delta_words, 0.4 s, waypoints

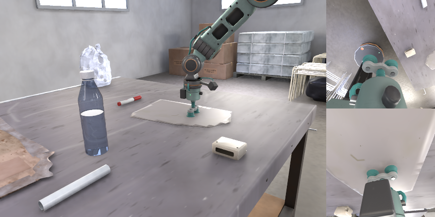R 103 316 884, 0 100 0, 49 0 87, 40. L 126 -36 304, 0 100 0, -9 0 100, 40. Camera 317, -1 31 95, 100 3 0

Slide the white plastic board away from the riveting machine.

R left 11 up 40 near 12 cw 3 tipleft 1 L right 0
